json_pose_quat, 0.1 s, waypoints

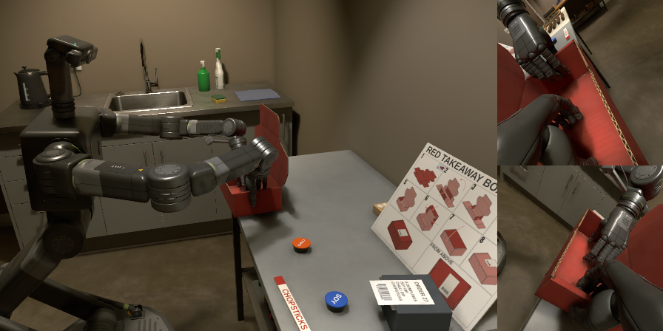R 565 -134 908, 0 -6 -100, 1 100 -6, 17, tips 16 34 124, 22 65 126, 5 67 126, -12 67 121, -27 64 109. L 561 32 871, 0 -2 -100, -18 98 -2, 61, tips 15 -9 124, 21 -85 125, 4 -85 125, -13 -85 121, -27 -88 109. Base. Camera 357 -1253 1530, 16 90 -40, 98 -19 -3
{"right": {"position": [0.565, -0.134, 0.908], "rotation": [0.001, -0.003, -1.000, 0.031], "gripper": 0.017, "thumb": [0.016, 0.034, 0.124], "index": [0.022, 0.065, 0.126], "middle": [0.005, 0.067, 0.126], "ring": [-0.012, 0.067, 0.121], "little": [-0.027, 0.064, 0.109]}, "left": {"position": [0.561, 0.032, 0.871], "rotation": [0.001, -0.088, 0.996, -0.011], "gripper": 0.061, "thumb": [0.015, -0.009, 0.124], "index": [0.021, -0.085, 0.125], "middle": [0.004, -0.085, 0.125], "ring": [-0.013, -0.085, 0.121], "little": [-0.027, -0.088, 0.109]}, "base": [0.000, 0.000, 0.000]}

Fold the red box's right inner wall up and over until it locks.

{"right": {"rotation": [0.000, -0.004, -0.999, 0.032], "gripper": 0.003, "thumb": [0.018, 0.062, 0.112], "index": [0.021, 0.048, 0.120], "middle": [0.005, 0.056, 0.122], "ring": [-0.012, 0.064, 0.120], "little": [-0.028, 0.064, 0.109]}, "left": {"position": [0.561, 0.034, 0.865], "rotation": [-0.004, -0.094, 0.996, 0.001], "middle": [0.003, -0.084, 0.126], "ring": [-0.013, -0.084, 0.121]}}
